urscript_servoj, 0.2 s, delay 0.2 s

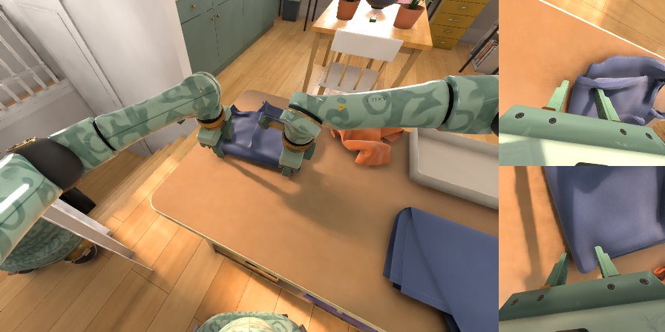R joints 104 28 -108 103 -130 86 -16, 528 -111 22, 21 -4 -98, 92 -34 21, 49. L joints 80 21 -72 83 94 -102 -21, 595 77 22, 19 -12 -98, 92 -34 21, 48. Torso joints 237. Base. Head 0 53. Camera 185 0 462, 61 0 -80, 0 -100 0
servoj([1.8149, 0.4811, -1.8884, 1.7962, -2.2775, 1.4935, -0.2711]) # right
rq_move(143) # right
servoj([1.3925, 0.3720, -1.2613, 1.4536, 1.6438, -1.7790, -0.3720]) # left
rq_move(143) # left
set_torso([0.237])
set_base([0.000, 0.000, 0.0000])
set_head([0.0013, 0.9193])

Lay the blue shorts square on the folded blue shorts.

servoj([1.8119, 0.4817, -1.8898, 1.7974, -2.2809, 1.4913, -0.2681]) # right
servoj([1.3890, 0.3736, -1.2608, 1.4511, 1.6395, -1.7752, -0.3784]) # left
set_base([0.000, 0.000, -0.0003])
set_head([0.0009, 0.9178])
